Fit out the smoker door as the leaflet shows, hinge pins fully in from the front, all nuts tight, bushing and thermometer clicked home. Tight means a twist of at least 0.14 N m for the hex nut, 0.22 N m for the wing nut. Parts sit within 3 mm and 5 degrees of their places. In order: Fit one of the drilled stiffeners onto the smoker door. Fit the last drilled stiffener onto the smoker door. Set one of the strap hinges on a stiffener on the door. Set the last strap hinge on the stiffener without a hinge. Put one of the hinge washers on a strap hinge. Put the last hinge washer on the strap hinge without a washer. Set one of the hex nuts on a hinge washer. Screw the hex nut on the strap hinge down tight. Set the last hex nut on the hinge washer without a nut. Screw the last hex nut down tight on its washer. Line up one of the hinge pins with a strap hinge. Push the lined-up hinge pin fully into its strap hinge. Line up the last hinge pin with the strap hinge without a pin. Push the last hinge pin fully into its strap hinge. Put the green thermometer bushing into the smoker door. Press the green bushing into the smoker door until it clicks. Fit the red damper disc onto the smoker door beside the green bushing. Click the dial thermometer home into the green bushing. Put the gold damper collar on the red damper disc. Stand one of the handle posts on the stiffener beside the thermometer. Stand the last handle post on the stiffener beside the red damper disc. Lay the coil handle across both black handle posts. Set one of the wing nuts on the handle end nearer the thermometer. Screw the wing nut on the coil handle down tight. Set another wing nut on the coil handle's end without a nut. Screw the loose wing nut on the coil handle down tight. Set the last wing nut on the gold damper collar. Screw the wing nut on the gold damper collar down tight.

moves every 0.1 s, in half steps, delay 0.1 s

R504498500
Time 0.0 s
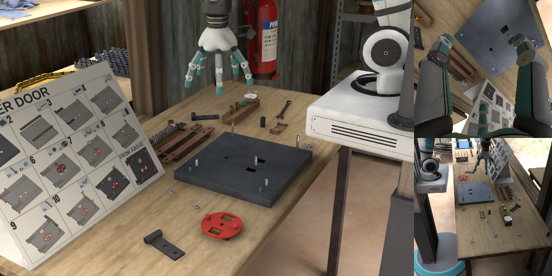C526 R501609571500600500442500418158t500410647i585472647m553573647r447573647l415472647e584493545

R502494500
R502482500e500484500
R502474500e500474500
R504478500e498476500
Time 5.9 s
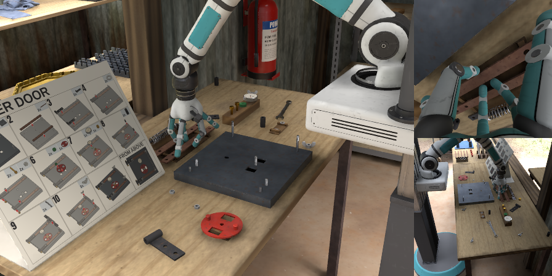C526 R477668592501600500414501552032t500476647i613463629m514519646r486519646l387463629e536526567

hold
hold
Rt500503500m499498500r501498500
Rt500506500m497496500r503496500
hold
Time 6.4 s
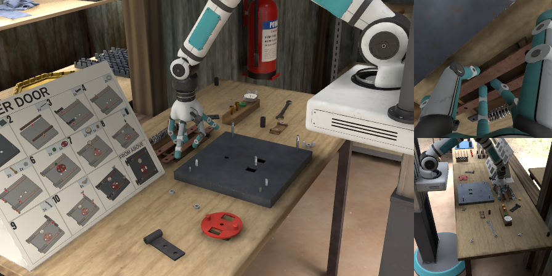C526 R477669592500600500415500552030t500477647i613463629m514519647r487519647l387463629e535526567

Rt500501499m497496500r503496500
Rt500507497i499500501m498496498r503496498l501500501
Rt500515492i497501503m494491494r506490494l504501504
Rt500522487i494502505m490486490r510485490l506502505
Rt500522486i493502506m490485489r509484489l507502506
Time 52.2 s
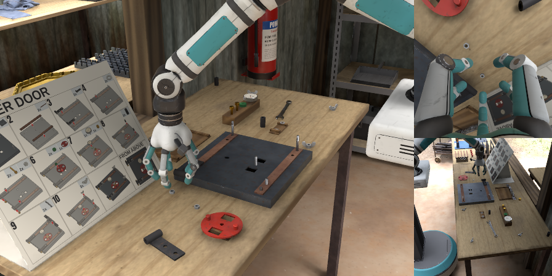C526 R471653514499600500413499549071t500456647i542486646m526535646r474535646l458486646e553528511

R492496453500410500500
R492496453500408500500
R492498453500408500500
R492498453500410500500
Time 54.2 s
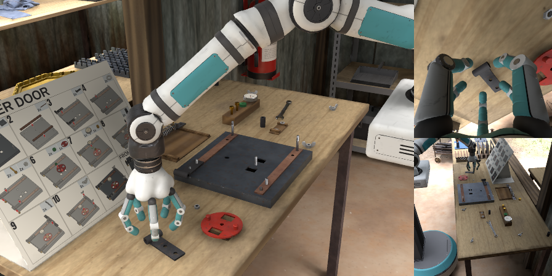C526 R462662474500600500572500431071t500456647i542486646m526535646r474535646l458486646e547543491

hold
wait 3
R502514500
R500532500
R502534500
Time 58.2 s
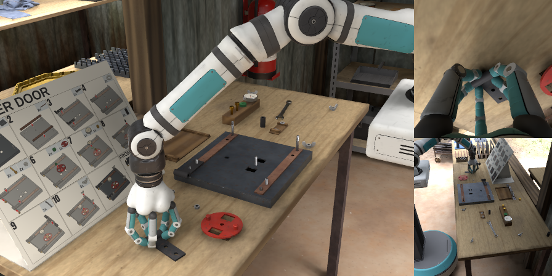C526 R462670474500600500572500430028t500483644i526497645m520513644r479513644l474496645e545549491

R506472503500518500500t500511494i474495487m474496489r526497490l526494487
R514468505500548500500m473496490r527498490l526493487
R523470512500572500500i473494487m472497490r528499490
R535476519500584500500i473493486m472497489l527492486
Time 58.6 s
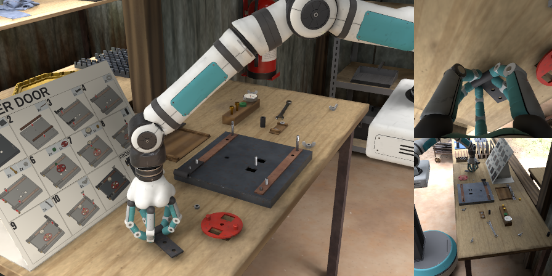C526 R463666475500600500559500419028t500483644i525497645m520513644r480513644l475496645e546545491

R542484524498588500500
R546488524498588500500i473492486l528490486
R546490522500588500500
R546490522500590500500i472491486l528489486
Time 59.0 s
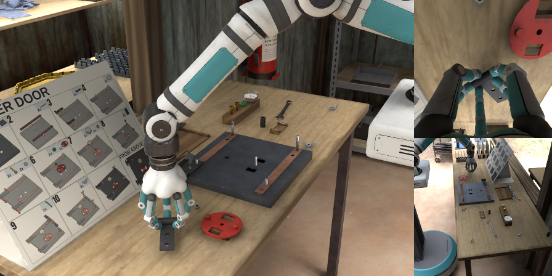C526 R471663479500600500499500400028t500483644i525496645m520513644r480513644l475496645e550535494

R546488524500590498500
R546488524500590498500
R546490524500590500500
R548490524500590500500
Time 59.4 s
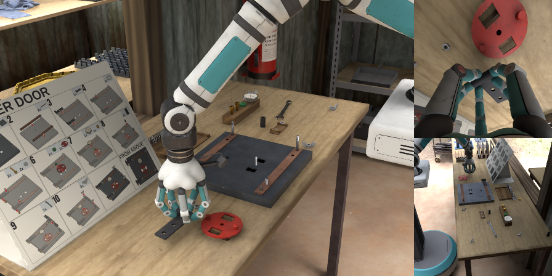C526 R480661484500600500437500423028t500482644i525496645m520513644r480513644l475496645e554527496

R546488524500588500500
R546488524500588500500
R546488524500590500500
R546488524500590500500
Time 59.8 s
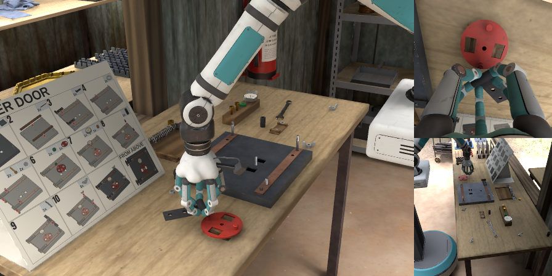C526 R490659489500600500402500479028t500482644i525496645m520513644r480513644l475496645e558520498

R546490522500590500500
R546490522500590500500
R546490524500588500500
R546488524500588502500
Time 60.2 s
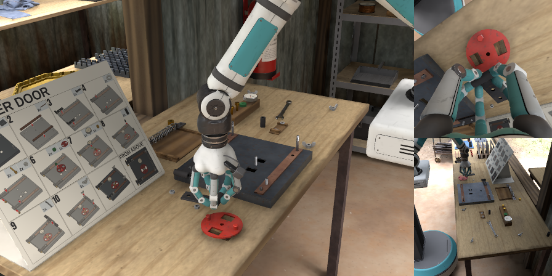C526 R500657494501600500411500545028t500482644i525496645m520513644r480513644l475496645e563515501

R546488524500590502500
R546488524500590500500
R546490524500590500500
R546490524500590500500
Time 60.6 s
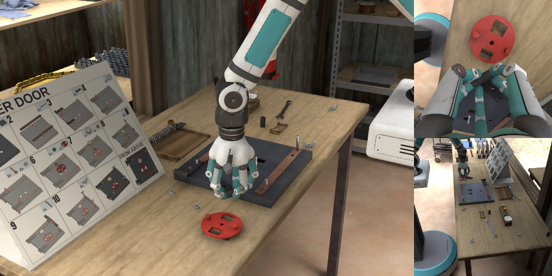C526 R509656499500600500458500591028t500482644i525496645m520513644r480513644l475496645e568509503

R548490524500588500500
R546490524500588500500
R540494520500578500500
R531500515500558500500
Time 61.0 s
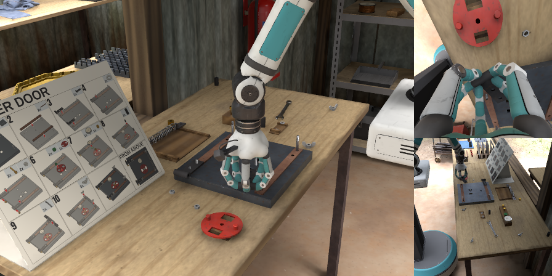C526 R519654504500600500524500597028t500482644i525496645m520513644r480513644l475496645e573505506

R519504510502536500500
hold
R504498500
R504496500500500500500
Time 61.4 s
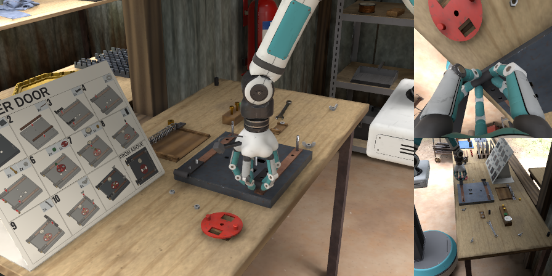C526 R523655507500600500551500586028t500482644i525496645m520513644r480513644l475496645e575504507

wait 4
R502498500
hold
hold
hold
R500504500
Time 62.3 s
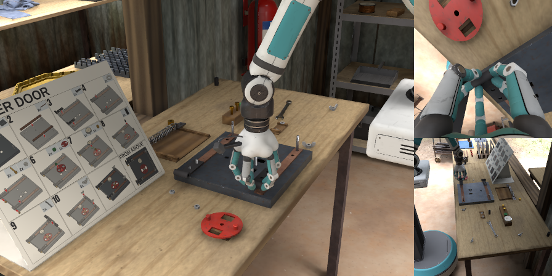C526 R523655506500600500551500586028t500482644i525496645m520513644r480513644l475496645e575504507

R498510500500498498500
R500510500
R502506500500500500500
R504504500
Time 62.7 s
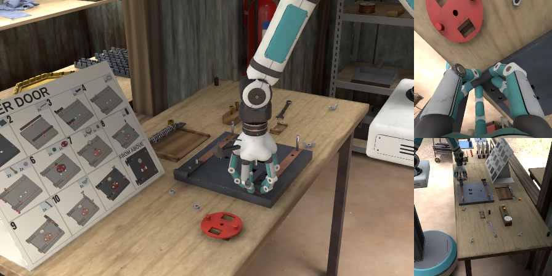C526 R522657506501600500551499586028t500482644i525496645m520513644r480513644l475496645e573505507

R504506500
R502506500
R502504500
R502506502
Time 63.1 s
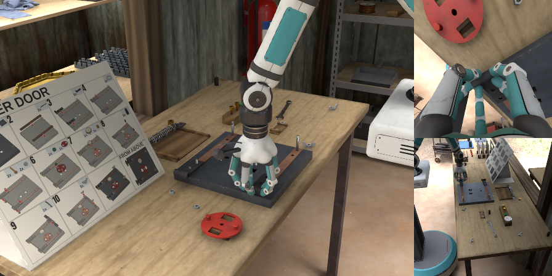C526 R522659506500600500551500586028t500482644i525496645m520513644r480513644l475496645e571506507

R502506502
R502506500
R502504500
R504504500
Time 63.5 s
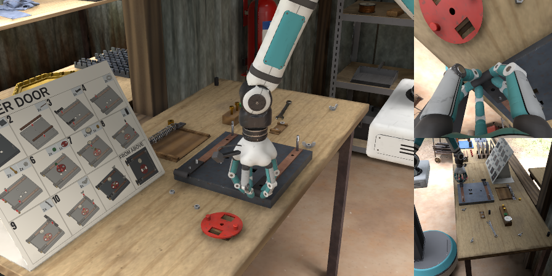C526 R522661506501600500551500586028t500482644i525496645m520513644r480513644l475496645e570507507

R504504500
R504504500
R502502500
R502500500
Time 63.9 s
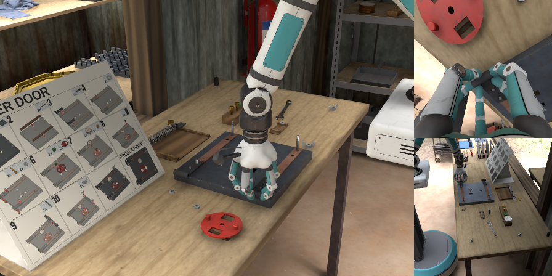C526 R522662506500600500551500586028t500482644i525496645m520513644r480513644l475496645e569508507

hold
hold
R504498502t500509495i477497489m479497492r520498493l523495489
Rt500503498i493499497m494498498r505498498l508499497
Rt500499500i500499500m501500500r500501500l500499500
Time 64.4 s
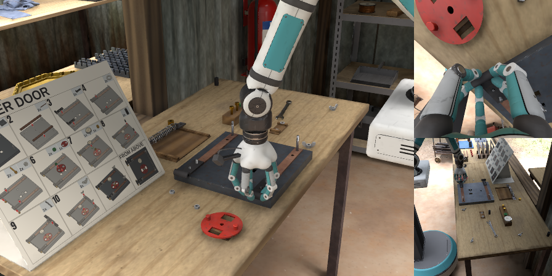C526 R522662506500600500551500586028t500482644i525496645m520513644r479513644l475496645e569509507

R502498500i501499500m501501500l500499500
Rt500499500r499501500l500499500
Ri500499499m501502500r499502500l500499499
Rt500497499i502499499m502503500r498503500l498499499
R502494500t500490500i506496500m502508501r497508501l494496500
R502478500t500484501i511492501m503513502r497513502l489493501
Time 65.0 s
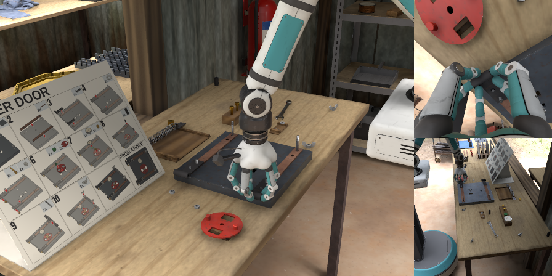C526 R522662506500600500551500586034t500479644i529495645m522515644r478515644l471495645e569509507

R504464500t500484502i512492501m503516502r497516502l488492501
R504472500t500487502i510494501m503514502r497514502l490494501
Rt500493501i505497500r498509501l495497500
Ri501499500m501504500r500504500l499499500
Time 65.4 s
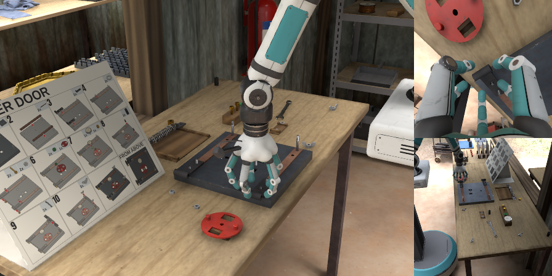C526 R523657506500600500551500586064t500460647i541487646m525531647r475532646l459487647e572506507

Ri499500500m500501500r501501500l501500500
Rt500499500m500501500
Rt500492502i510497503m504506502r496506502l490497503
Rt500477504i533489503m513518504r487518504l467489502
Rt500463502i551483495m521530502r478531502l449483495
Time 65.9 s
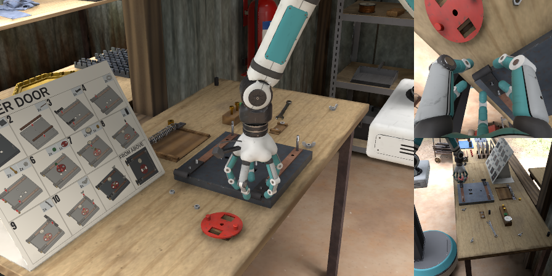C526 R522657506500600500551500586070t500457647i542486647m526535647r475535647l458486647e572506507

Rt500464499i558481483m523532498r476533498l442481483
Rt500473496i543486480m517523496l463488486
Ri523493485l481494489
Ri508497493l491497492
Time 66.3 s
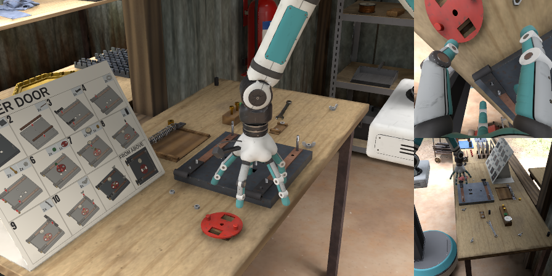C526 R522657506500600500551500586153t500416649i603466637m550568648r450569648l398467638e572506507

Ri504499496m501502499l493498494
R502496504t500503500m499500500r500499500
R508474523t500511500m497497500r503496500
R516446550t500512500m495494500r505494500
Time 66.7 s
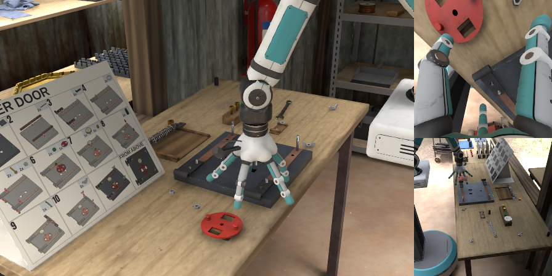C526 R522657506500600500551499586158t500411647i609465633m553572647r448572647l390464632e572506507

R527454581t500510500m494492500r506492500
R533480605t500507499m494492499r506492499
R536498618t500505500m494492500r506492500
R536500620500500500500t500504500m494491500r506491500
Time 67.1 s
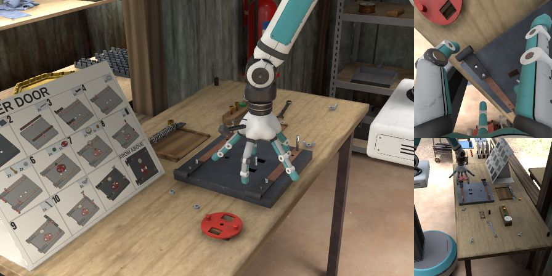C526 R527650522500600500551500586139t500424647i609465633m546564647r454563647l388464630e580500515

R536500620t500505500m494491500r506491500
R538500620t500506500m493491500r507491500
R538500620t500507500m493491500r507491500
R536500620t500507500m493491500r507491500
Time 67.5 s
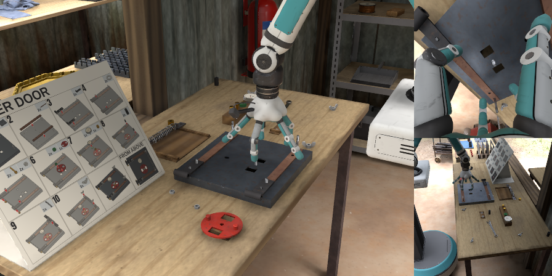C526 R534650548500600499551501586117t500431647i609465633m539553647r462553647l388464630e584500527

R536500620t500507500m493491500r507490500
R536500622t500508500m493490500r507490500
R536498622t500508500m493490500r507490499
R536498620t500508500m493490496r507490495
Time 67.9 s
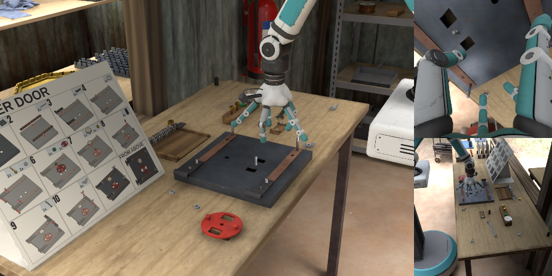C526 R541650574500600499551501586094t500439647i609465633m531543647r470542647l388464630e587503540

R536500620t500509500m493490492r507490491
R536500620t500510500m493491489r506491489
R536500618t500511497m494491489r506492490
R536500618502502500500t500511493m494492493r506492494
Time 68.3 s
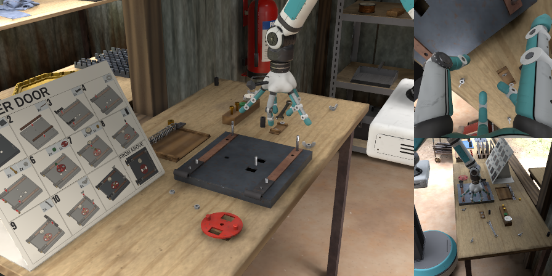C526 R549650601500600499551501586066t500450647i609465633m522530640r479529639l388464630e590508552

R535508611t500511490m494491496r506492497
R531520603t500511489m496495499r504495499
R520538566t500511492m497496500r503496500
R508552527t500510496
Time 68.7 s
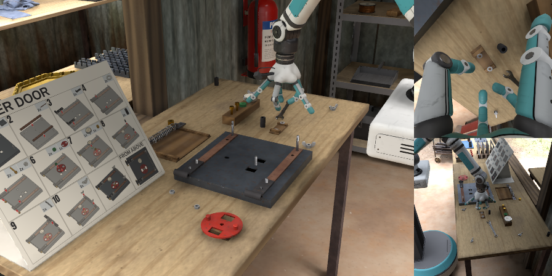C526 R556652625500600499551501586041t500465637i609465633m515521633r485521633l388464630e593516565

R500550502t500508499
R500538496t500499501m499499499r501499499
R500520496t500497500i502499498m498496498r502497498l501500501
R500506498500500500500t500502499i504499496m500499500r500500499l499500499
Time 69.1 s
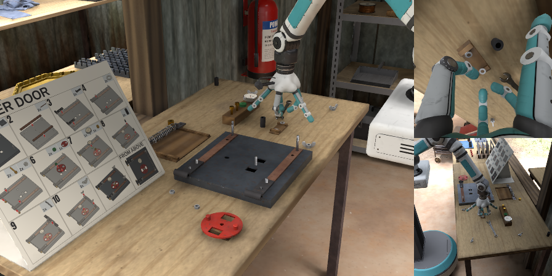C526 R557663629500600499551501586032t500475633i609465633m514519633r487519633l388464630e591524570

R500498498t500505499r500500501
Ri504499496m501502501r499501501l499500499
Ri502499498
Rl498499498
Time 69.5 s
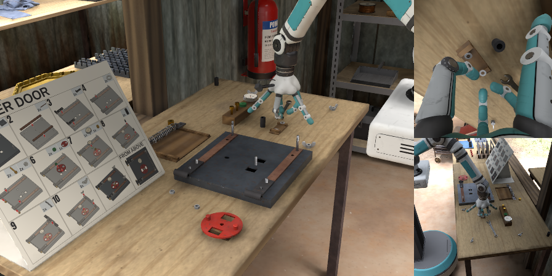C526 R557664629500600499551501586029t500477633i609465633m513518633r487518633l389464631e591524571

hold
Ri504499496
Rl499500499
R500498496
hold
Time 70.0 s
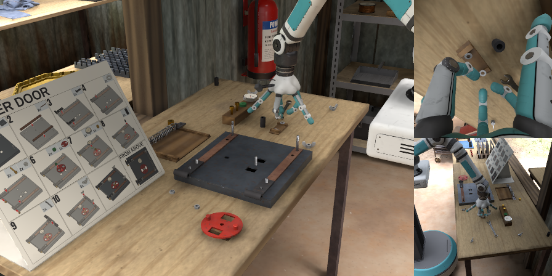C526 R557664629500600499551501586030t500477633i609465633m514519633r487518633l387463629e591524571

Ri504498496
hold
hold
hold
hold
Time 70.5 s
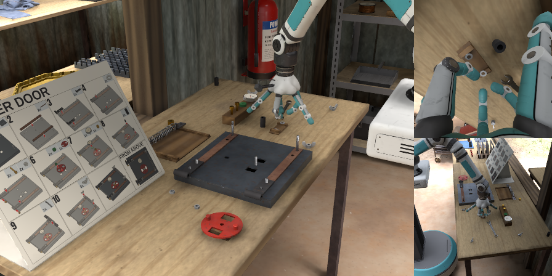C526 R556664628500600499551501586030t500477633i611464631m514519633r487518633l387464629e591524570

hold
R502512500t500504500m498497500r502497500
R502526500502502500500t500501499i501500499m499499499r501499499
R500528498t500503498i500501500m498497498r502497498l503501503
R500520498t500502500i502500498m499498500r501498500l501500500
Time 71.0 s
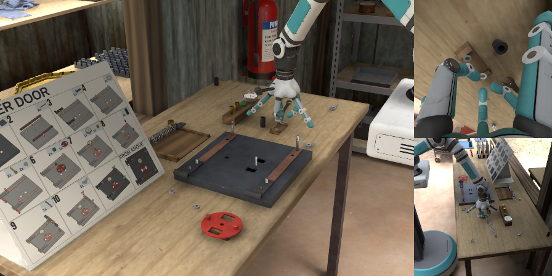C526 R557668628500600500552500585026t500479632i611464631m512517632r488517632l387464629e590526571

R502516498t500501500i502499498m499499500r501499500
R502512498t500503498i501499499m498497498r502498498l502500502
Rt500501501i503499497m499499501r501499501l498499499
Rt500502499i502499498m499499499r501499499l500500501
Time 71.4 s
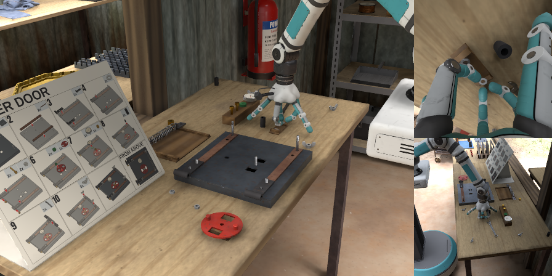C526 R556671628500600500552500585021t500482631i610464632m511515631r489515631l388464630e589529573

R502498498t500499502i502499497m500500502r499501502l499500499
Rt500501500i502499498m499499500r500499500
Rt500500501m500500501r500500501
Rt500504500m498497500r502497500
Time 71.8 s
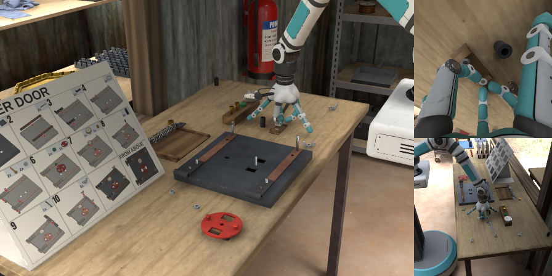C526 R557671628500600500552500585020t500482632i610464632m510514632r489515632l388464630e589529573

Rm497496500r503497500
Rt500505500m497496500r503496500
Rt500504500m497496500r503496500
Rt500504500m497496500r503496500
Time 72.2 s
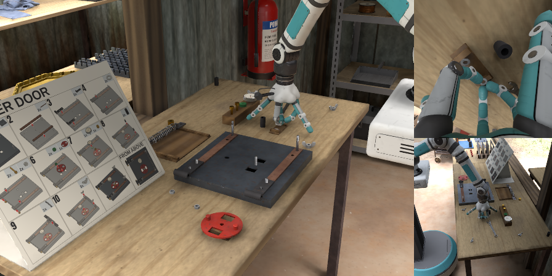C526 R557671628500600500552500585011t500487632i612464630m508511633r492511632l387463629e589529573

Rt500500499m500499499r500499500
R500500498t500502498i500501500m499498498r501498498l502501502
Rt500503496i497501503m498497496r502498496l506502505
Rt500503497i494502505r502498497
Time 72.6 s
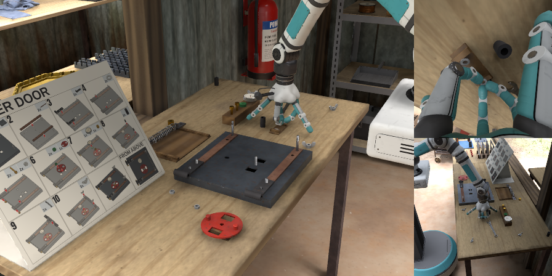C526 R557671628500600500552500585010t500487632i611464631m508511633r492511633l388464630e589529573

Rt500503498i494502505m499497498r502498498l506502505
Rl506502505
Ri496501503l506502505
R502496498l506502504
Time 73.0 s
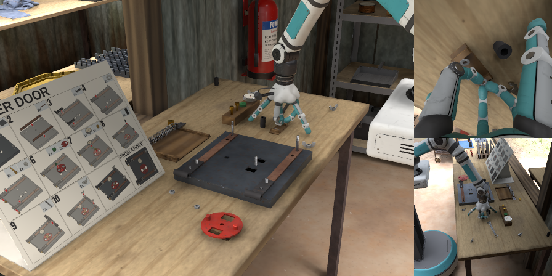C526 R557671628500600500552500585010t500487632i605466636m507511633r492511632l395466636e589529573

R502488498
R500476498i498501502l504501502
R500460498i498501502l504501503
R500446496m497498497l504501503
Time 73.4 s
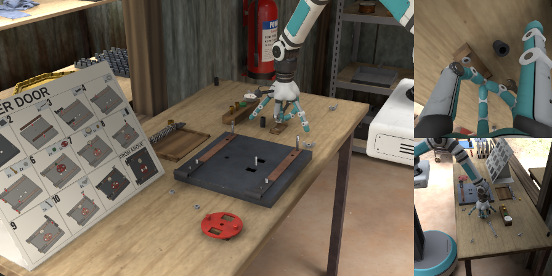C526 R556668628500600500552500585010t500487632i602467638m508510633r493511632l401468640e590527572

R491422489500494500500i501500499
R478410474500490500500
R451434444500486500500i502499499
R425472415498486500500
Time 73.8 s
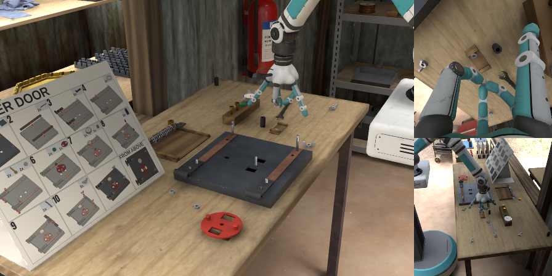C526 R553652624500600501548500588010t500487632i600468640m508510633r492511632l404469642e592517565

R412494404498486500500
R412498404500486500500
R414498404500486500500i499500501m498498498
R414498404500486502500
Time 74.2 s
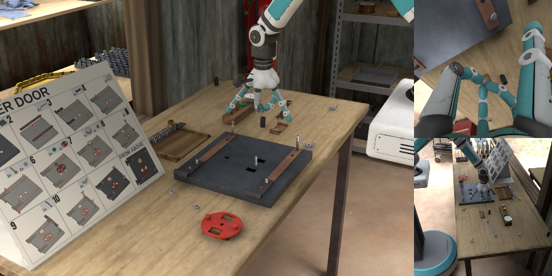C526 R534650604500600500538499593010t500487632i602467638m508510633r492511632l404469642e584513555

R414498404500488502500
R416498404498488500500i500500499
R416498406498486500500
R414498406500486502500i500500499
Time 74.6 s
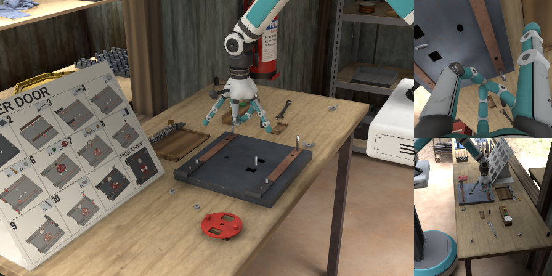C526 R515650583501600500529500596010t500487632i600467639m508510633r492511632l405469642e575514545

R414498404500486502500i495502503
R416498404498486502500
R416500408498486502500i494502504
R421504415500488500500
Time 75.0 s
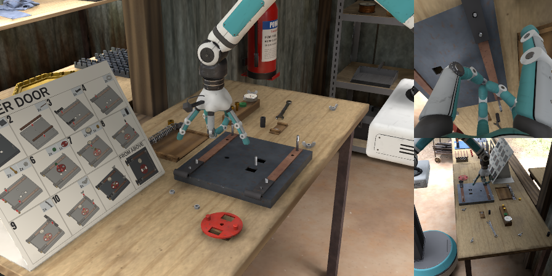C526 R496650562500600500518500598010t500487632i597469641m508510633r492511632l405469642e566517535

R443518437500490502500
R469534463498492502500
R489538487498494502500
R500534498
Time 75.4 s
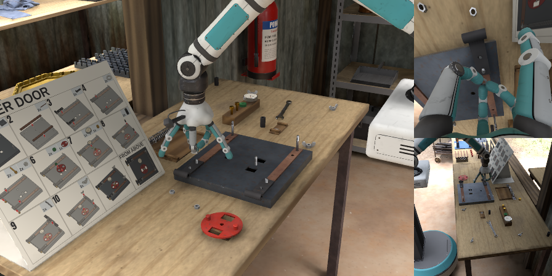C526 R484656550500600500511500599010t500487632i594469643m508510633r492511632l405469642e558524528

R502518500
hold
hold
Rt500504497i499500500m497499499
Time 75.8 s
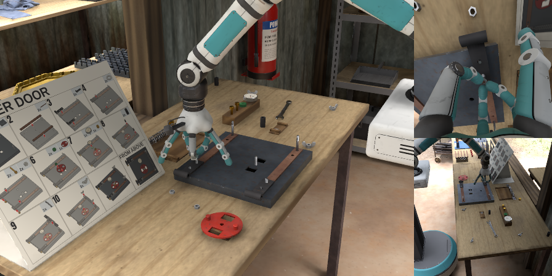C526 R484659550500600500510500599010t500487632i594469643m508510633r492511632l405469642e556527529

R504498502
hold
hold
hold
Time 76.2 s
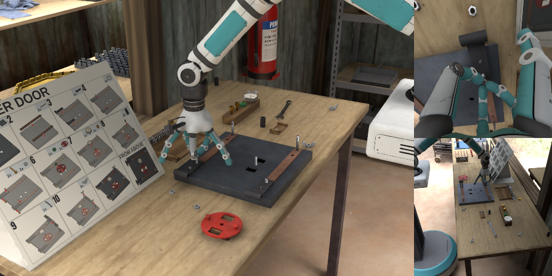C526 R484659550500600500510500599010t500488632i593470643m508511633r492511633l405469642e556527529

hold
R504498502
hold
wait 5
R504502500
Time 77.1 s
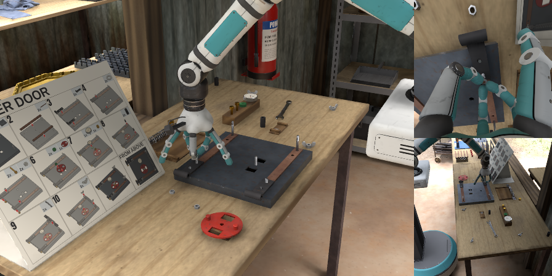C526 R485659550500600500510500599010t500488632i593470643m508511633r492511633l405469642e556527529

R504508500
R504510500
R502508500
R502506500
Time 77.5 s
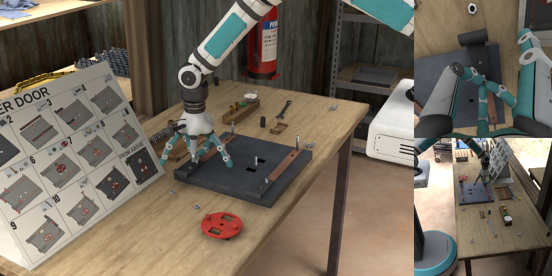C526 R485661550500600500510500599010t500488632i593470643m508511633r492511633l405469642e556527529

R502506500
R502506500
R502506500
R502506500
